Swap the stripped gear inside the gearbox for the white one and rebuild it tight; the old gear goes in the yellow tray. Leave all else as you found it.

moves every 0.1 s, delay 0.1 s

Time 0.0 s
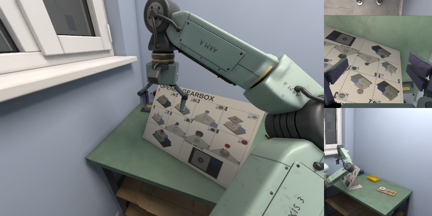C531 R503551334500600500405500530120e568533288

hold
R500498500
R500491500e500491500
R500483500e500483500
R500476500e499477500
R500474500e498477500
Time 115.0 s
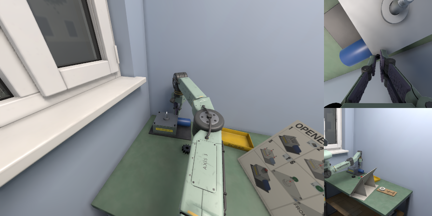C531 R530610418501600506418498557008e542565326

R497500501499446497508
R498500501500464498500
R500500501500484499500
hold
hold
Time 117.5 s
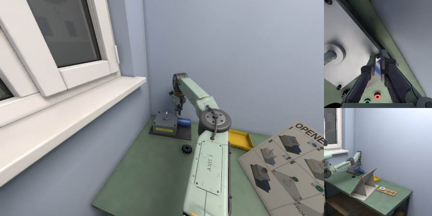C531 R530610415502600506579495561010e546563324

hold
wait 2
R501500501499477499500
R502500502499454497500
R502500503499443496500
R501500503499442497500
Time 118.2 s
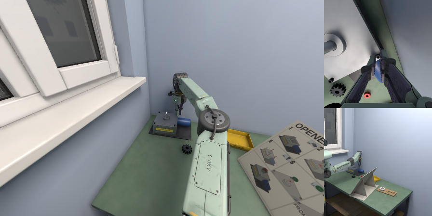C531 R531610415502600506565495576009e545564324

R500500504499443497500
R500500504499442496500
R499500503500443496500
R499500503499441497500
R498500503499442497500
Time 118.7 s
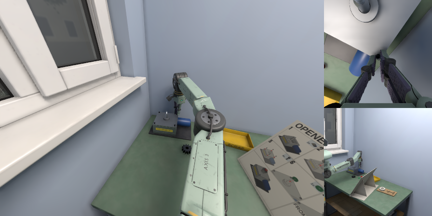C531 R531610417502600506458496591009e543565325

R498500502499443497500
R497500502499442497500
R497500501499446497508
R498500501500465498500
R499500500500485499500
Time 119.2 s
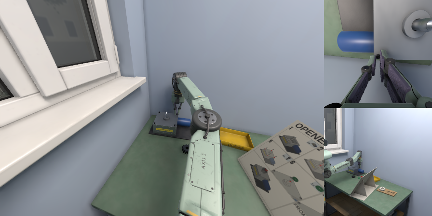C531 R530609418501600505401501511009e540565327

R500501500500496500500
hold
hold
hold
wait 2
R501500500501523501500
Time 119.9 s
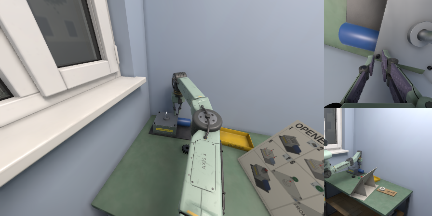C531 R529610418501600506400501497017e540566326

R503500499501546502500
R504499499501558503500
R503499498501557503500
R502500498501557503500
R501501498501557504500
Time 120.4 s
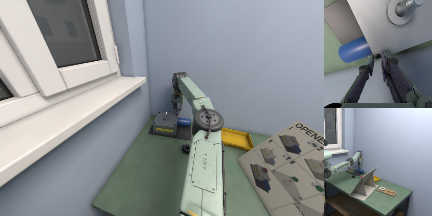C531 R531609417502600506424498565017e542565326

R501500497501557504500
R501500497501557503500
R500500497501558503500
R499500497501559503500
R499500497501558503500
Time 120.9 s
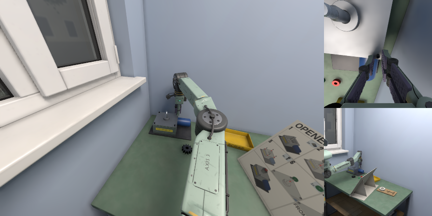C531 R531610416502600506506494600017e544564325

R498500497502553503491
R498500498501535502500
R500500499500515501500
R500500500500504501500
hold
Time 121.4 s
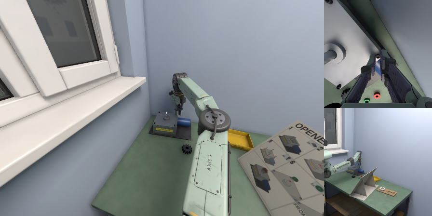C531 R530610415502600506579495561010e545563324

hold
hold
hold
R501500502500477498500
R502500503499454497500
R502500503499444497500
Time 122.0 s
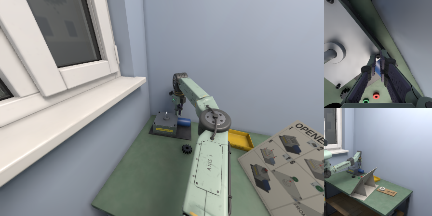C531 R531610415502600506571494570009e546564324

R502500503499442497500
R501500503499442496500
R500500503499443496500
R500500503499444497500
R499500503499443497500
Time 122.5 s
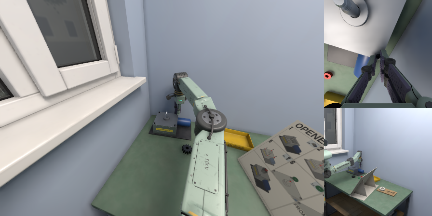C531 R531609416502600506486495599008e543565325

R498501503499442496500
R498501503500442496500
R498501502499442497500
R498501501499447497508
R498501501499464498500
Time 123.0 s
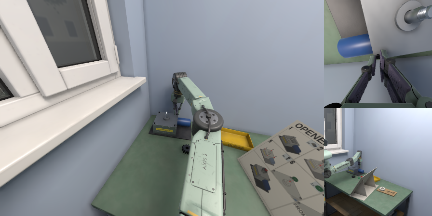C531 R530609418502600506404500530008e541565326

R499501501500484499500
hold
hold
hold
hold
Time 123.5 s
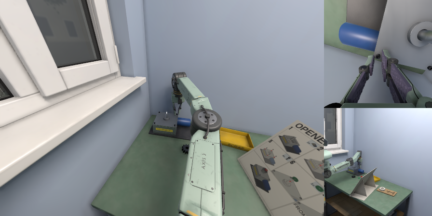C531 R529610418502600506400502497017e540565327

hold
R502500499501523501500
R503500499501546503500
R503499499501556504500
R502499499501557503500
R502500498501558503500
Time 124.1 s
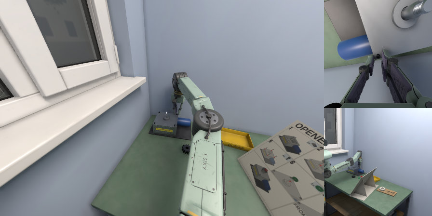C531 R530609418501600506412498547016e541565326

R502500497501558503500
R502500497501557504500
R501500497501558504500
R500501497501558503500
R499500497501558503500
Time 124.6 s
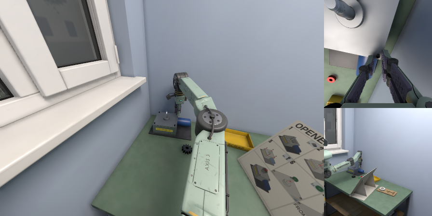C531 R531610416502600506506494600016e544564325

R499500497501558503500
R499500497501553503491
R498500498501536502500
R499500500501516501500
R500500500500504501500
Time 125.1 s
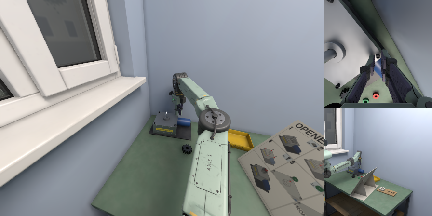C531 R530610415502600506578494562010e545563324

hold
hold
hold
hold
R501500501500477498500
R502500502500454497500
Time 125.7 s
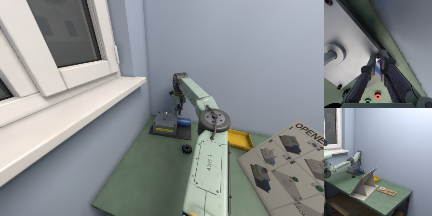C531 R530610415502600506577495563009e546563324

R502500503499443497500
R501500503499442497500
R501500504499441496500
R500500504499442496500
R499500503499442496500
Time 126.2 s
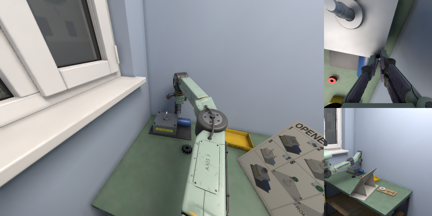C531 R531609416501600506487495599008e544564325

R499500503499442497500
R498501503499442497500
R498501502500442497500
R497501502500443496500
R497501501499446496508
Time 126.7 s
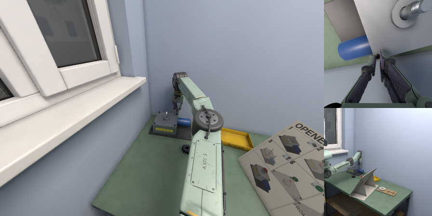C531 R530609418501600506413498548008e541565326

R498501501499463498500
R499501501500484500500
R500499500500496500500
hold
R500500500
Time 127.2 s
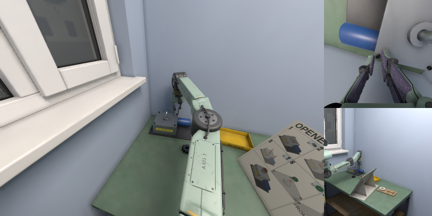C531 R529609418501600506400502497017e540565326

hold
R500500500500504500500
R501500500501523501500
R503500499501544502500
R504500499501555503500
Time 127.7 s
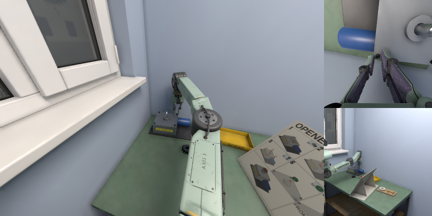C531 R529609418502600506400501510016e541565326

R503500498501558504500
R502500498501559504500
R502500497501558503500
R501500497501558503500
R500500497501558503500
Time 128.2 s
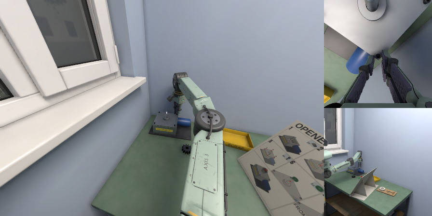C531 R531610417502600506465495593016e542565325

R500500497501558504500
R499500497502558504500
R499500497501558503500
R498500498501555503491
R499500499501535502500
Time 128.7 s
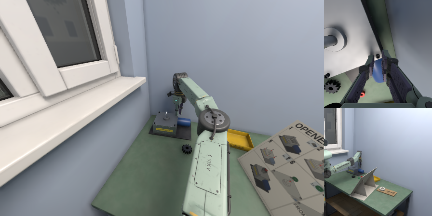C531 R531610415502600506563494577016e545564324

R500500499500515501500
hold
hold
R501500501500477499500
R502500502500454497500
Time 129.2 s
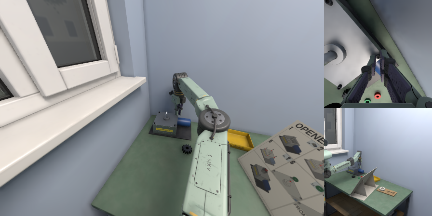C531 R530610415502600506577495563008e545563324

R502500503499443496500
R502500503499442496500
R501500503499443497500
R500500503499442497500
R500500503499442496500
